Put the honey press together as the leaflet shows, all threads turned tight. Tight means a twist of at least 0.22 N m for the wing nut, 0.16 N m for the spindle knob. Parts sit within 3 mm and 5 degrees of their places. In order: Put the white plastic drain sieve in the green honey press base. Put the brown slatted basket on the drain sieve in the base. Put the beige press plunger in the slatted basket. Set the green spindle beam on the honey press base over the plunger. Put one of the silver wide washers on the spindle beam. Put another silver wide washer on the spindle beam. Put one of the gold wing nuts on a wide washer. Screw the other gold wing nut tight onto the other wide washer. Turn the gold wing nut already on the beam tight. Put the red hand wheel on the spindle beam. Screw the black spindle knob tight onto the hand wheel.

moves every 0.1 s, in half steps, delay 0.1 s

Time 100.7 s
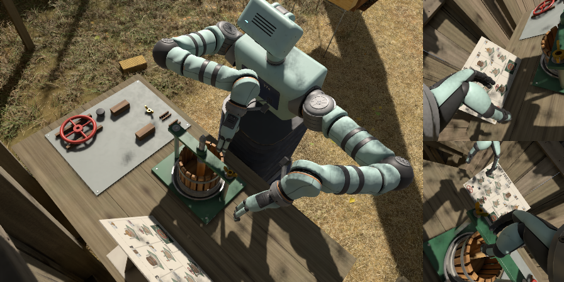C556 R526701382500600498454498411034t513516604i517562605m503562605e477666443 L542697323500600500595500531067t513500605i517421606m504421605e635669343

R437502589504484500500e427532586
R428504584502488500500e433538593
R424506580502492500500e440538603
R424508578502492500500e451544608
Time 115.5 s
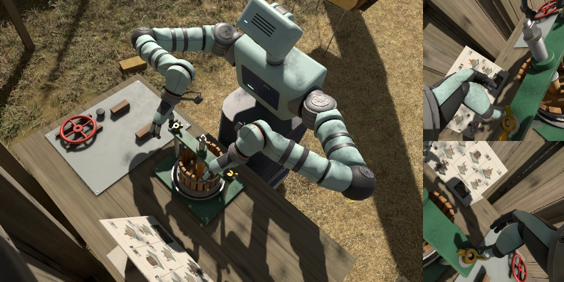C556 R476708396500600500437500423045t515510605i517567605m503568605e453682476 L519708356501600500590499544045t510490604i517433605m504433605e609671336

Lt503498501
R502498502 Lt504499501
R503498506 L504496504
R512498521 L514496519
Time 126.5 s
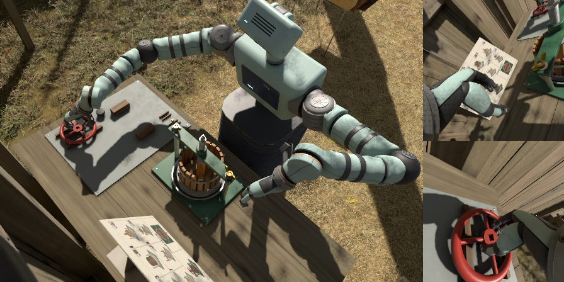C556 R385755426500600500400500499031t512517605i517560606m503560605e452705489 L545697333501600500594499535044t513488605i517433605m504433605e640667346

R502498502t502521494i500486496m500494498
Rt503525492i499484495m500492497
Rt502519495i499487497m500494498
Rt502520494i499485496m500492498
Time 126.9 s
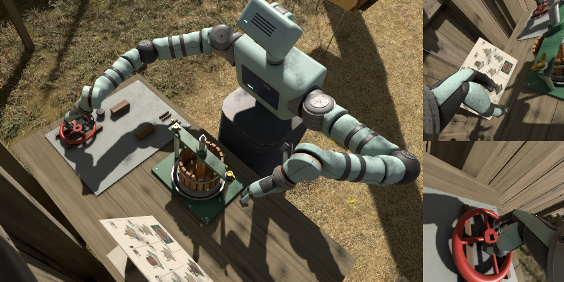C556 R385755426500600500400500499028t513519604i517559605m503560605e452705489 L545697333501600500594499535044t513488605i517433605m504433605e640667346

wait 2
R504494502
R510478499500498500500
R520460496500494500500
R545442487500482500500t502523493i500484496
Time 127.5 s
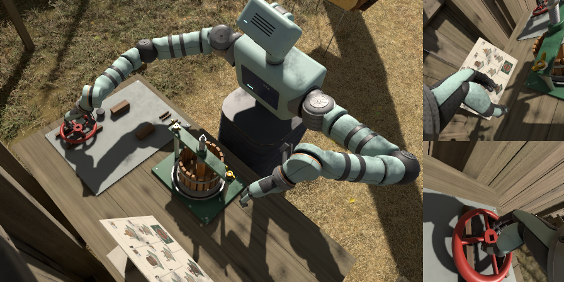C556 R386753426500600500400500497028t513518604i517559605m503559605e452704489 L545697333501600500594499535044t513488605i517433605m504433605e640667346

R568430477500472500500t502526491i500482494m501491497e495470529
R579426472500470500500t502529490i500480494m501490497e497468524
R581426471500468500500e498470518
R581428471500468498500t503528490
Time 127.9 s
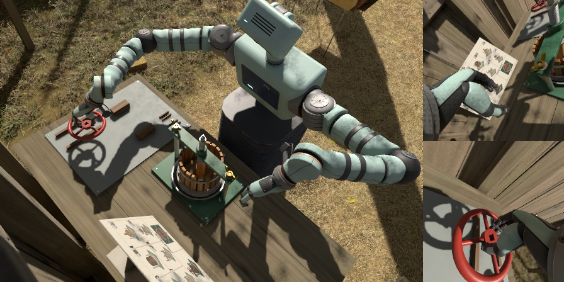C556 R401739420499600500403499477027t512519604i519558605m504559605e451698496 L545697333501600500594499535044t513488605i517433605m504433605e640667346

R581428469500468498500 L502498502
R581428469500468498500t504526491i498483494
R583428471500470498500t504525492i498484495m499491497
R583428471500468500500t504523493i498485495m499492497
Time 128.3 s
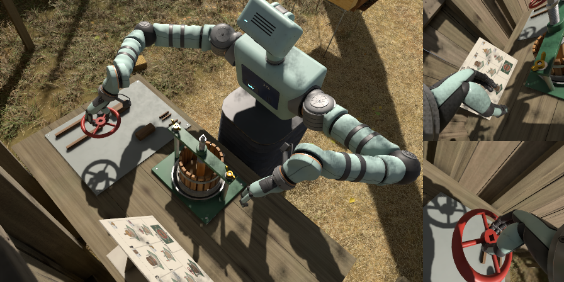C556 R419724414500600500411500454027t512519604i519558605m504559605e451692499 L545697333501600500594499535044t513488605i517433605m504433605e640667346

R583428469500466500500t504522493i499486495
R583430469500466498500t503521494i499486496
R585430469500466498500m500493498
R585430469500466500500t502522494
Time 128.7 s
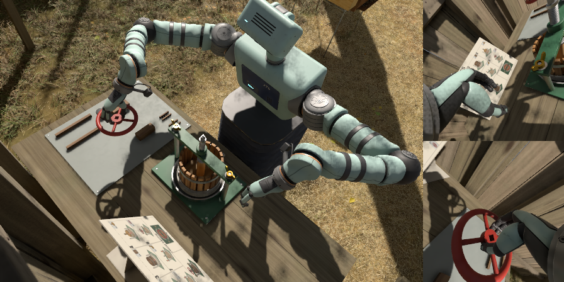C556 R437709407500600500425499434028t513518604i518558605m503559605e451686496 L545697333501600500594499535044t513488605i517433605m504433605e640667346

R585432469500468500500
R585432469500466498500t502523493i499484495m500492497
R585434469500466498500
R587440469500464500500
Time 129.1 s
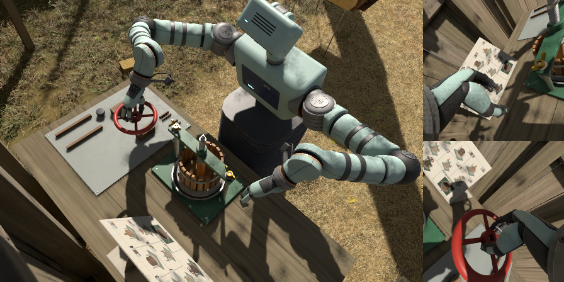C556 R456695400500600500445500417028t513519604i517558605m503559605e452679488 L545697333501600500594499535044t513488605i517433605m504433605e640667346

R589448469500464500500t502525492i500483494
R593458468500466498500t502526491i500482494m501491497
R597466466500470498500
R599476464498470500500
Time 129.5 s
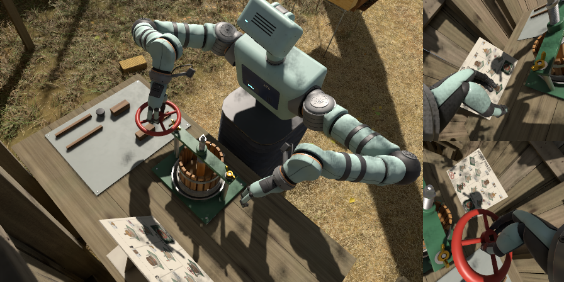C556 R479685391500600500471500404027t513519604i518558605m503559605e456672474 L545697333501600500593499535044t513488605i517433605m504433605e640667346

R601484463498470500500
R601490465500470498500e527502433
R595494468500470498500e529510433
R574496474500476500500
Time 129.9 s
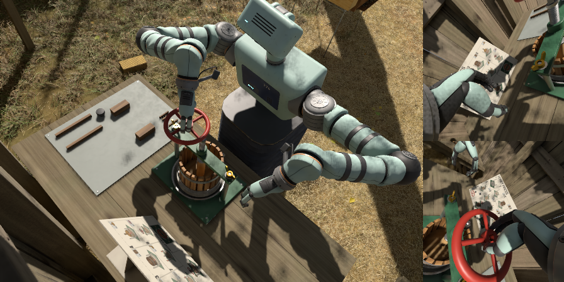C556 R499683384500600500491500400027t513519604i518558605m504559605e460670463 L546697333501600500594499535044t513488605i517433605m504433605e640667346

R551494485498484500500t502524492i499484495m500492497
R528496495498492498500
Rt502523493
hold
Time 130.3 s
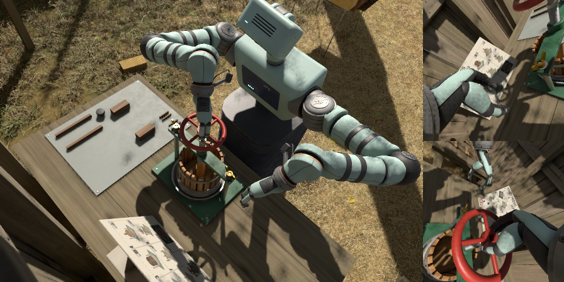C556 R508683380500600500502500400027t513518604i518558605m503559605e465671455 L546697333501600500594499535044t513488605i517433605m504433605e640667346

Rt502525492
hold
Rt502524493
hold
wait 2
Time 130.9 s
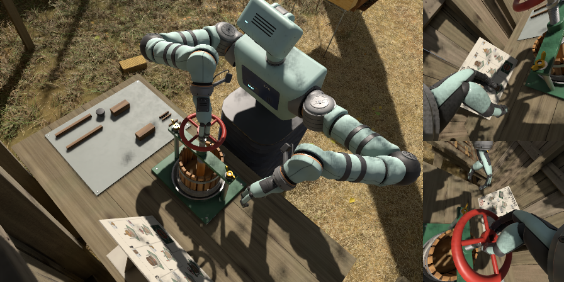C556 R508683380500600500501500400028t513518604i518558605m503559605e465671455 L545697333501600500594499535044t513488605i517433605m504433605e640667346

hold
R498494504
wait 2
R500496504t502523493i499485495
hold
R500498504
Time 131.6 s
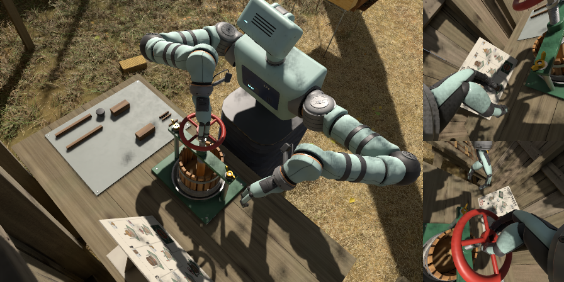C556 R508683380500600500501500400028t513518604i518558605m503559605e465671455 L545697333501600500594499535044t513488605i517433605m504433605e640667346

R502504504t502525492i499483495
R506510503500502500500t502526491m500491497
R504510504
R502508504
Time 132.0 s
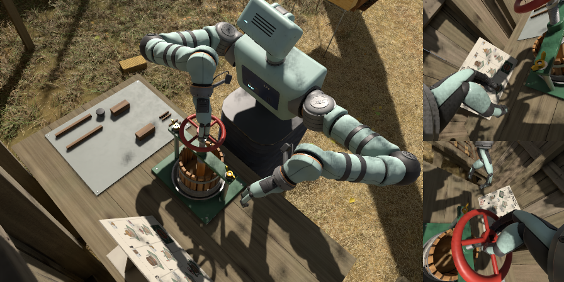C556 R508685380500600500501500400027t513518604i517558605m503559605e464672455 L545697333501600500594499535044t513488605i517433605m504433605e640667346

R500508504
R500510504t502524492m501492497
R500512504
R500512504t501523493i500484495
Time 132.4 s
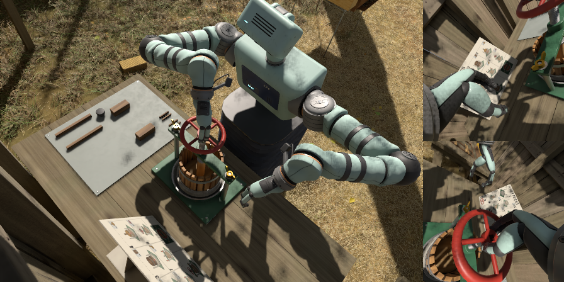C556 R508688380500600500501500400027t513519604i517558605m503559605e464673456 L545697333501600500594499535044t513488605i517433605m504433605e640667346

R500512504
R500510504
R500508504
R500506502
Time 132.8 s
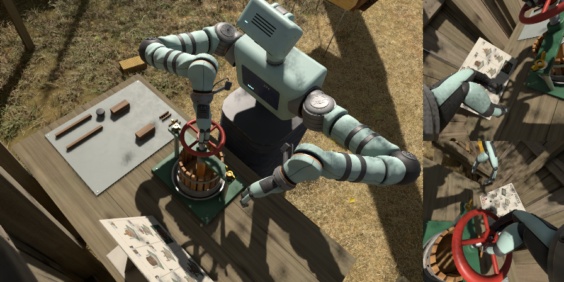C556 R509692380500600500501500400027t513519604i517558605m503559605e463676456 L545697333501600500594499535044t513488605i517433605m504433605e640667346

hold
Rt502522493i500485495
hold
hold
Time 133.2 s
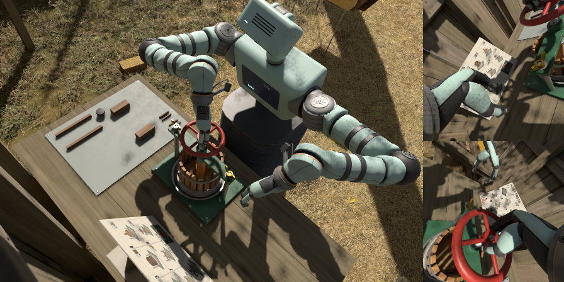C556 R509693380500600500501500400027t513518604i517558605m503559605e463677456 L545697333501600500594499535044t513488605i517433605m504433605e640667346

Rt501519495i500488496m500494498
R500496504t500507499i500496499m500498499
Rt500499500i500501500m500501500
R500492504t500499500i499501500m500501500
R500470504t500499500i500502500m500502500
